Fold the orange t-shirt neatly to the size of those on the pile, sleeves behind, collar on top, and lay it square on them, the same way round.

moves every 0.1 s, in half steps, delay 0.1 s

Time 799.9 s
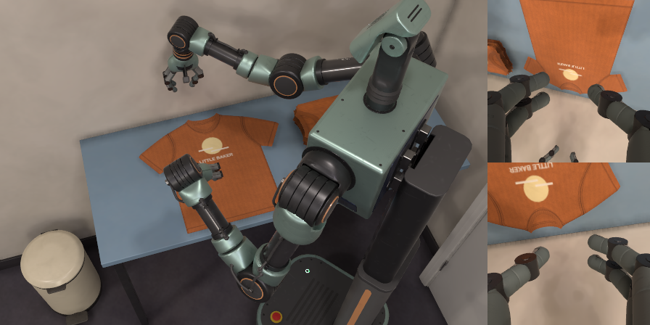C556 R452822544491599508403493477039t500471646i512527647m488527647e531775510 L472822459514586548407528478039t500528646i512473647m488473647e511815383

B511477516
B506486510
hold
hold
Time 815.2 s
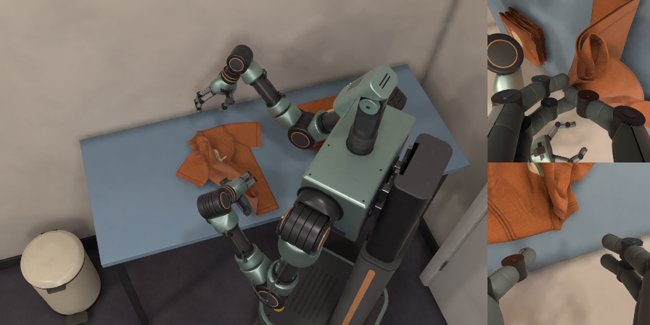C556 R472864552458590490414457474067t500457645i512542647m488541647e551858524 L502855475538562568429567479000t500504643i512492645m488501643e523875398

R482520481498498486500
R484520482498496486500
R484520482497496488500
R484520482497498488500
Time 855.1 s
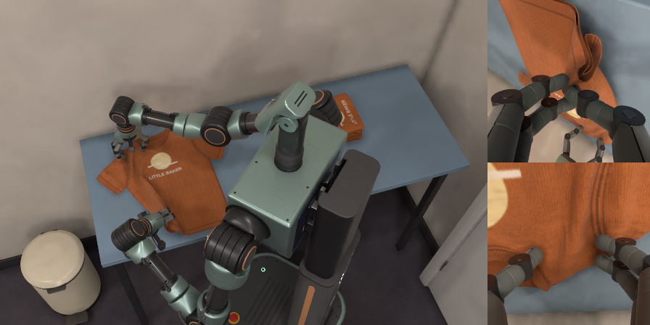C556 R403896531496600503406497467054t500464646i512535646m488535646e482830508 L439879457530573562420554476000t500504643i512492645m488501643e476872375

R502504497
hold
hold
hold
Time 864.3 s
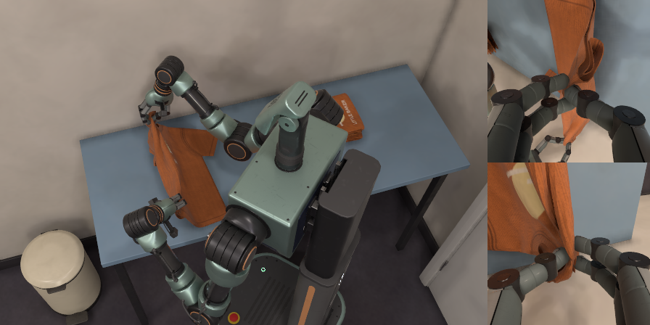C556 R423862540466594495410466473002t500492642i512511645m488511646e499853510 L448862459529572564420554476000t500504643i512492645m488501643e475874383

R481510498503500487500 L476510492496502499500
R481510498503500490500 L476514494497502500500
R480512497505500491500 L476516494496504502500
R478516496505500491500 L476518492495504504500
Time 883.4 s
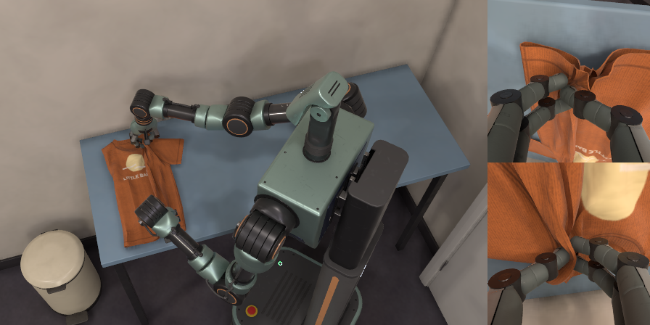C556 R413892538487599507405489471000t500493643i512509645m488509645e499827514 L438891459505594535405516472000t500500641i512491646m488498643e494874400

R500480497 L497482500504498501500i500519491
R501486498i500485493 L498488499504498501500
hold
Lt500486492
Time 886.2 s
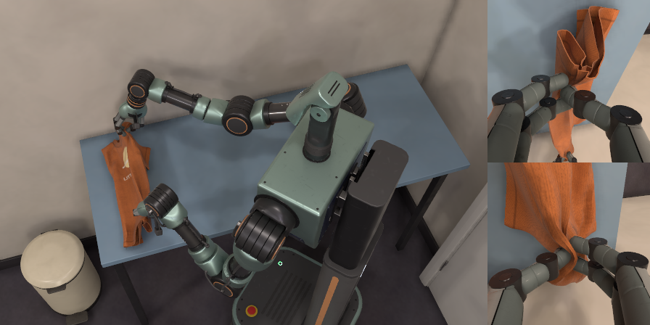C556 R401869534464593495411464473000t500494643i512508645m488508645e498826515 L426869456468589532407476473000t500500641i512492647m488499643e491874406

R481480492497500510500 L478480493496500515500
R481482492497500510500 L479482494495500514500
R479482494499500512500 L479482494494498511500
R481484495499500512500 L479484494493498509500
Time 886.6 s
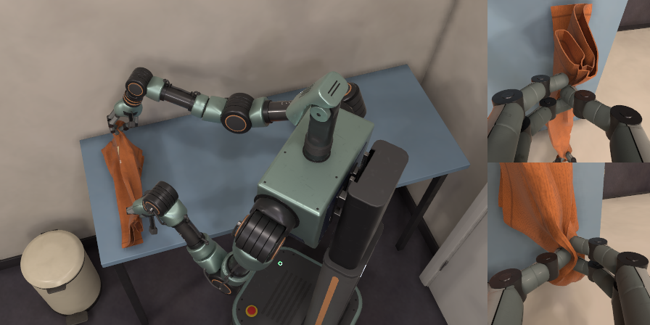C556 R396865532457590492413457474000t500494643i512508645m488508645e497823515 L420865454459586529410466473000t500500641i512492647m488499643e490873408

R481486492497500510500 L478484493491498508500
R478486493497500510500 L478486493492498507500
R478486493499500512500 L476488494492498507500
R479488491499502512500 L475490493494496505500
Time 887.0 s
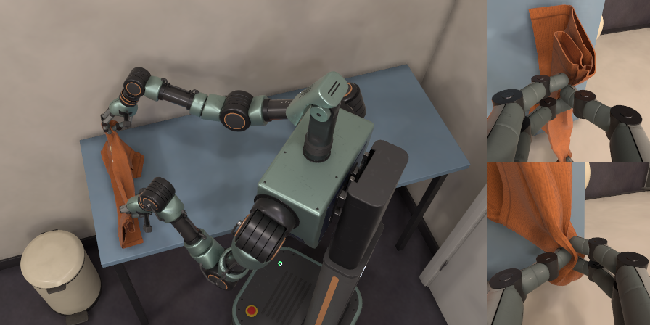C556 R391863531451587491417450475000t500494643i512508645m488508645e497821516 L415863453454585524412460474000t500500641i512492647m488499643e487872411

R481490492501502511500 L478490493494498505500
R482490494503502510500 L481490492495498504500
R485492493501502508500 L484492495496498502500
R489494494501502508500 L487494497498498503500
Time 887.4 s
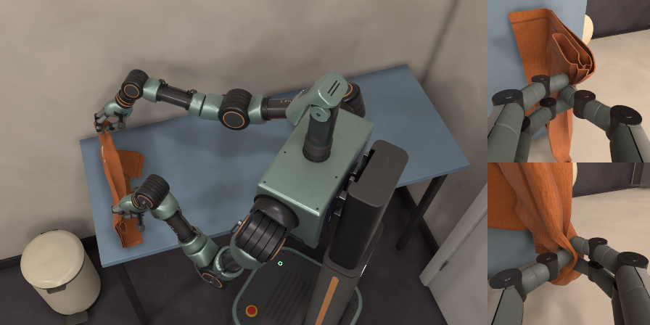C556 R386861529444583492421444476000t500494643i512508645m488508645e496819515 L410861451451585519414456475000t500500641i512492647m488499643e483871411

R495498496501502506500 L492496497
R500496497t500517491 L498498499
hold
R503496500502500501500
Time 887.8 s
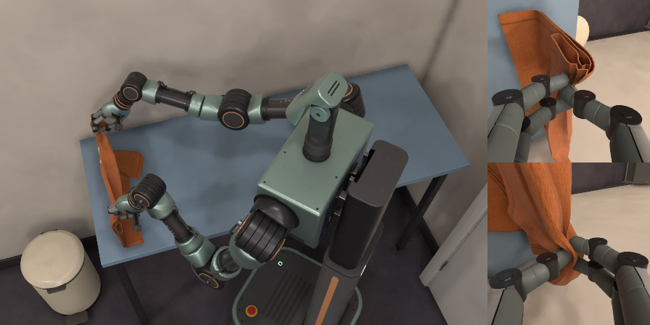C556 R383861529441581493422441477000t500494643i512508645m488508645e495818515 L408860451449585517415454474000t500500641i512492647m488499643e481870411

R504498501
R506498499
Ri500484493
hold
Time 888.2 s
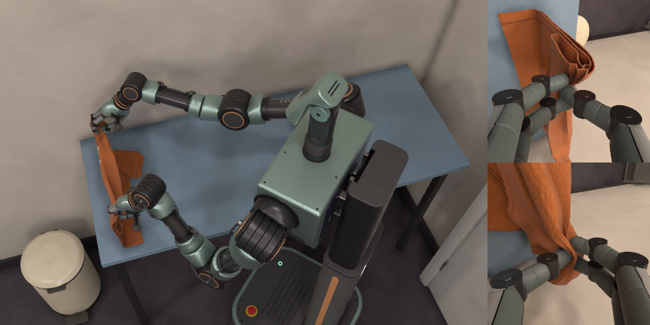C556 R383860529441580493423441477000t500494643i512509645m488509645e496818514 L408861451450585517415454474000t500500641i512492647m488499643e481870411

Rm500484493
hold
Rt500518490
Rm500484492
hold
R507498501498500499500 L504498501
R510498503 L509498502501500498500
R516500505498498496500 L513500503
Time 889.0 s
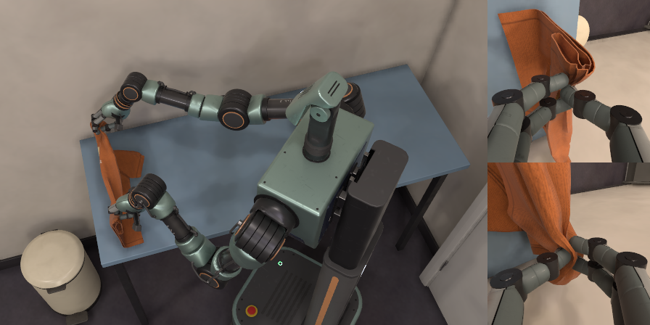C556 R383861529441581493422441477000t500494643i512508646m488508646e496818515 L408861451450585518415455474000t500500641i512492647m488499643e482870411

R524502506499498494500 L520500503502502497500
R527502508498498493500 L526504505502502497500
R529504508496496495500 L528504506504502495500
R531506509498496496500 L529506508504502495500
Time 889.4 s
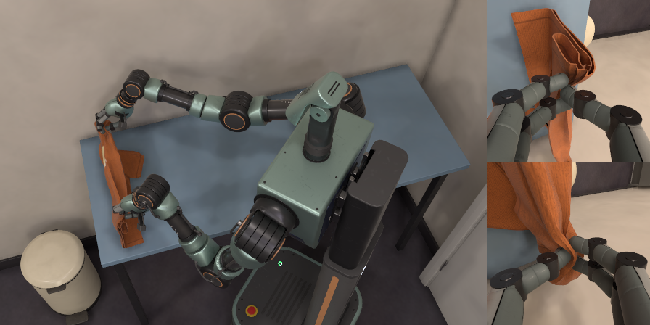C556 R387861530445583491420444477000t500494643i512508646m488508646e497821515 L412862452452585520413457474000t500500641i512492647m488499643e484871412

R531510509500498497500 L529508508504500498500
R532512507 L531510506504500498500
R531510506 L529512505504502498500
R528512506 L528514506504502498500
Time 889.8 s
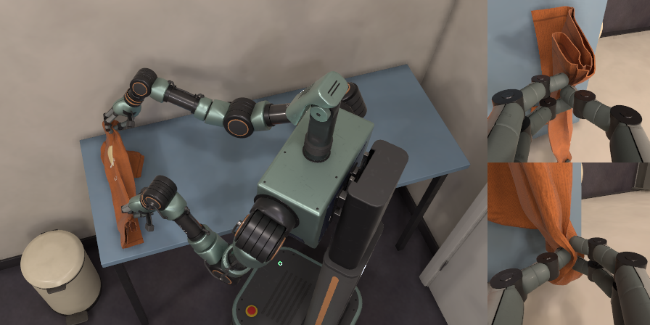C556 R393864532446584490420445476000t500494643i512508646m488508646e499829515 L418864454454586523412460474000t500500641i512492647m488499643e491872414

R526514505 L526516505504502498500
R526516505498500499500 L524516506504502498500
R524518506 L522516504502500497500
R521520506497498500500 L522518504504500495500
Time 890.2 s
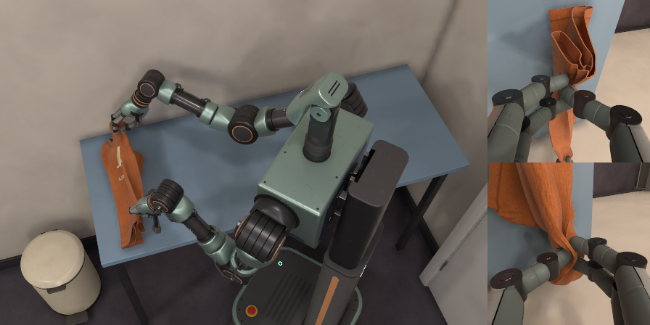C556 R398868534447584489419446476000t500494643i512508646m488508646e503835514 L423868455456586526411462474000t500500641i512492647m488499643e498874415

R521522506496496499500 L521522506505502496500
R521522506496496499500 L519524505
R518522503496498499500 L518522503504502498500
R516522502 L516522502504502498500
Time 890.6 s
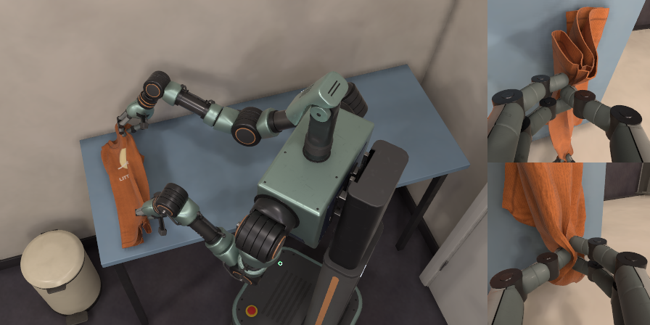C556 R402873535447584486420445476000t500494643i512508646m488508646e506840515 L427873456458586528410465473000t500500641i512492647m488499643e505874415

R514522501498498499500 L514522501504500498500
R513522503 L512522501504500498500
R512520504500500500500 L512520501504502498500
R509518502 L509518502504502498500
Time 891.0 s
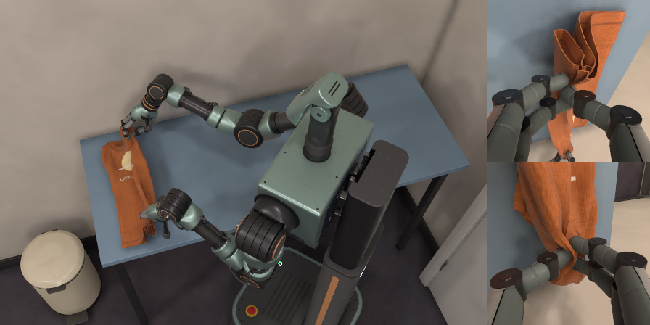C556 R405878536448584484420446476000t500494643i512508646m488508646e508842515 L429878457459586531410467473000t500500641i512492647m488499643e510875412

R507514501 L507516501504500498500
R506508499 L506510499
R506506499 L504506498501500498500
L503502500
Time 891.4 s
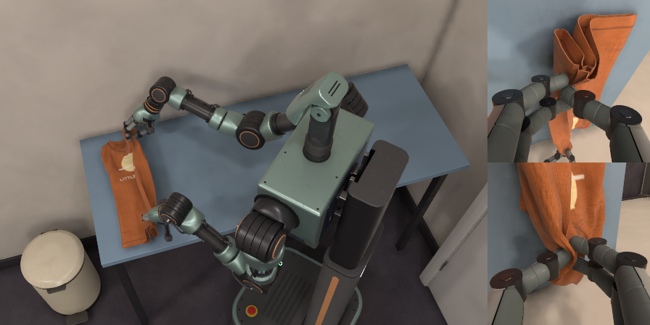C556 R406881536448584484420446476000t500494643i512508646m488508646e509844515 L430881457461586533409469472000t500500641i512492647m488499643e512875409

hold
hold
hold
hold
R501498498
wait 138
R498498499 L500500500
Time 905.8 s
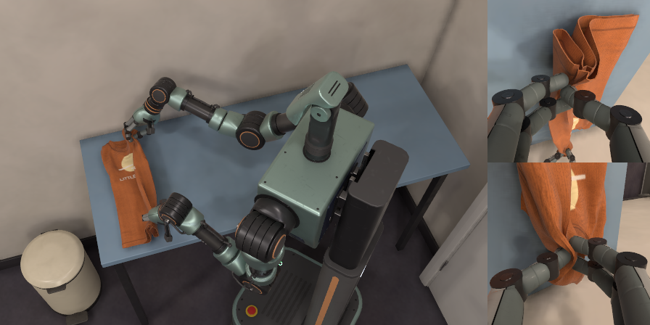C556 R406881536448584484420446476000t500494643i512508646m488508646e509845515 L430881457461586533409469472000t500500641i512492647m488499643e512876408

R497500498 L497502498
R494502498 L495502496
R494504498 L494504498
R494504498 L496506499
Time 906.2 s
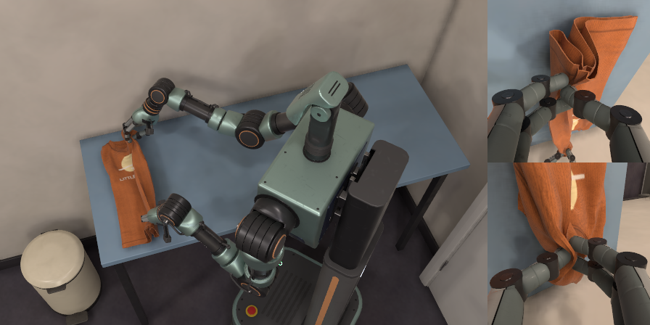C556 R404882536448584484420446476000t500494643i512508646m488508646e509844515 L429882457461586533409469473000t500500641i512492647m488499643e511876407

R496504499 L497508498
R500504500 L501506498
R504504501 L506506499
R512506501 L512504501501502498500
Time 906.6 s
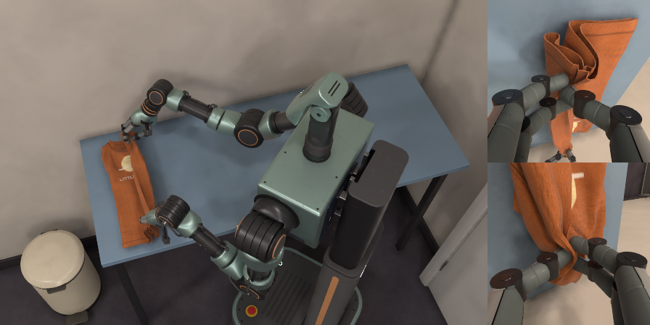C556 R403883535448584484420446476000t500494643i512508646m488508646e508843516 L428884457461586533409469472000t500500641i512492647m488499643e510876405

R518504503 L516504505502500497500
R522504504 L519504505502500497500
R522504504 L522504504501500496500
R522508504 L522506504501500496500
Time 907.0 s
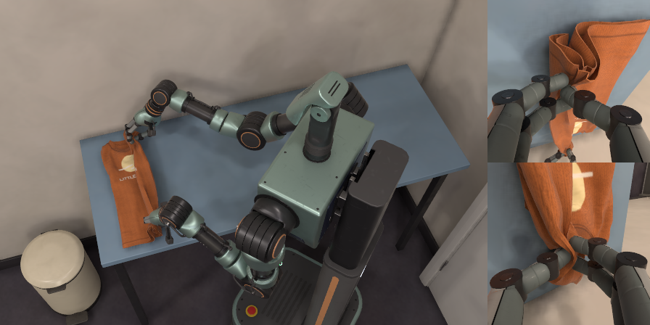C556 R407885536448584485420446476000t500494643i512508646m488508646e510845515 L432885458463586535408472473000t500500641i512492647m488499643e513876406

R519506505 L519508505502500497500
R519510505 L518510503504502498500
R519510505 L518510503507502498500
R520512503 L519512502
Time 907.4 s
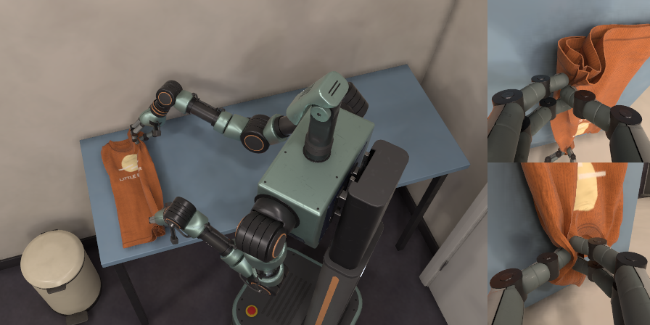C556 R410887538448584484420446476000t500494643i512508646m488508646e513849515 L435887459465586537407475473000t500500641i512492647m488499643e518875407

R518512503 L518512503504500498500
R516514502 L518514503505502496500
R516514502 L515516504505502496500
R513512503 L512516501504500498500
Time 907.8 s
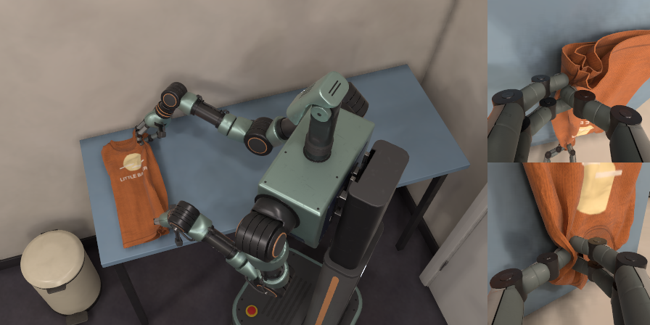C556 R414890539448584484420446476000t500494643i512508646m488508646e516852514 L439890460467585540407477472000t500500641i512492647m488499643e522875405

R512512501 L512512501504500498500
R509510502 L510508500
R507506501 L507506501
hold
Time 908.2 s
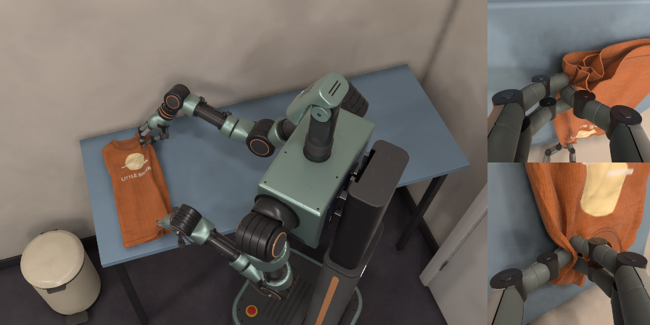C556 R416893539448584484420446476000t500494643i512508646m488508646e518854514 L441893460468585542406479472000t500500641i512492647m488499643e525874403

hold
hold
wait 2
R503496500t500516491i500486493m500486493 L503498500501500498500t500488493i500517491m500509495
R504496501t500506497i500494497m500494497 L503496500502500497500t500497498i500509495m500501499
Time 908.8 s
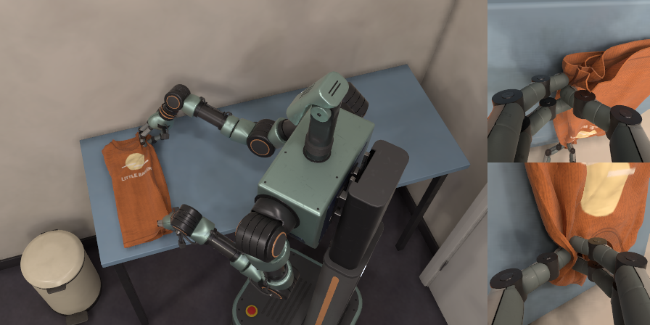C556 R416893539448584484420446476000t500494643i512508646m488508646e518854514 L441893460469585542406479472000t500500641i512492647m488499643e526874404

R507496501t500492501i500506500m500506500 L503496500501500496500t500513503i500496499m500488502
R509494502t500490502i500506501m500506501 L504496501501500496500t500513504i500496500m500490503
R509492502501500498500t500483503i500513501m500514501 L507496501501500496500t500522504i500486501m500483503
R509492502500500497500t500491502i500507501m500507501 L507494501502500494500t500509502i500494501m500493501
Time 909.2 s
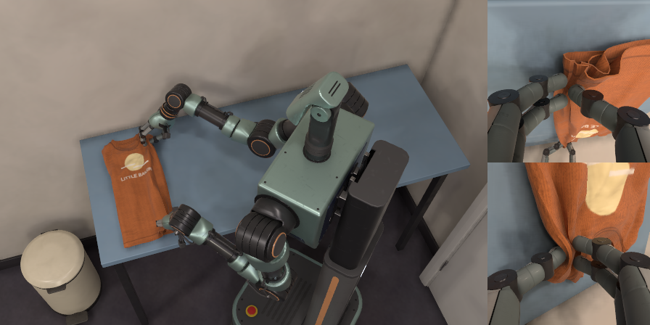C556 R417892540448584485420446476010t500487644i512513646m488513646e518855514 L441893461471586543406483472004t500511644i512489646m488490646e524875403

R508492499501500496500t500490501i500510501m500510501 L506492499502500494500t500511501i500489501m500489501
R510490500501500496500t500497500i500504500m500504500 L504490498503500492500t500503500i500496500m500495500
R510488500501500496500t500493500i500508500m500508500 L507490498502500491500t500508500i500491500m500490500
R510486503502500494500t500497500i500503500m500503500 L507488498503500490500t500503500i500497500m500496500
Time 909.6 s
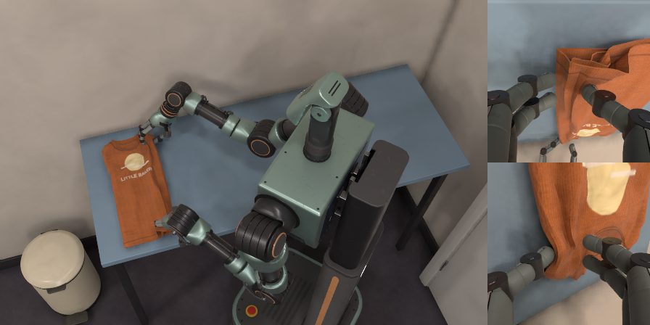C556 R419891540451586485418448476030t500476646i512523647m488523647e518854514 L442892461475586545405488471026t500522646i512479647m488480647e521875401

R510484503502500494500t500492500i500508500m500508500 L506484499503500490500t500508500i500492500m500492500
R512482501503500492500t500497500i500503500m500503500 L504482498504500488500t500503500i500497500m500496500
R512480501502500491500t500492500i500508500m500508500 L504480498505500486500t500508500i500492500m500492500
R510476500502500491500t500497500i500503500m500503500 L504478495504500485500t500503500i500497500m500497500
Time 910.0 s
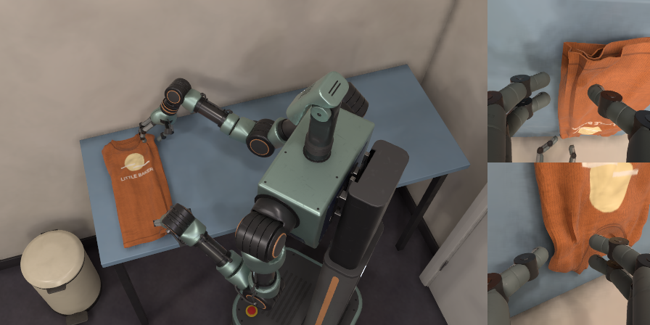C556 R421888541455588487415453475042t500470646i512529647m488529647e517854514 L444889460483587547404496471039t500529646i512473647m488472647e515876397

R508474499502500491500t500492500i500508500m500508500 L504476495504502485500t500508500i500492500m500492500
R507472498503500490500t500497500i500503500m500503500 L501474496504502485500t500503500i500496500m500497500
R504470495503500490500t500492500i500508500m500508500 L499472494503500487500t500508500i500491500m500491500
R501468493502500491500t500497500i500504500m500504500 L496470492503500487500t500503500i500497500m500496500
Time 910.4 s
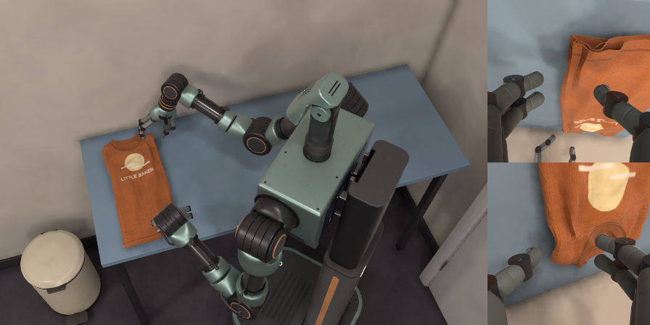C556 R422883541461591488412460474055t500463646i512535647m488535647e515851514 L444884460492587549404507472052t500535646i512466647m488466647e504875390

R499472492500500490500t500492500i500509500m500509500 L493472492505500486500t500508500i500492500m500492500
R496472492500498490500 L489472494505500486500t500504500i500497500m500497500
R495474491499498492500 L490474497504500488500t500506500i500494500m500494500
R496478492496498495500 L491478495503500490500t500504500
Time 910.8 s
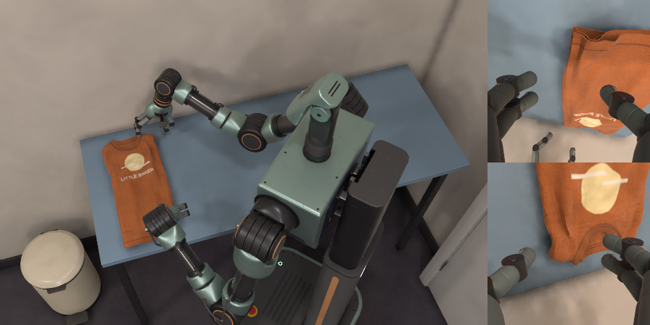C556 R421877539468594489410466473070t500456646i512543647m488543647e511846514 L442878458500585552406517472065t500542646i512460647m488460647e491872382

R498484493498500496500 L492486497501500493500
R499488494501500496500 L494488498501500496500
hold
Li500499500
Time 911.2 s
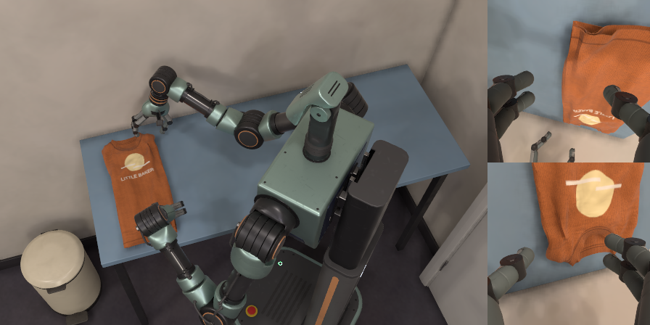C556 R421875537471595488409469473072t500455646i512544647m488544647e508843514 L440875458504585553407522472071t500545646i512457647m488456647e484869379

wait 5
R502498501
hold
hold
hold
B500502499
B499507495
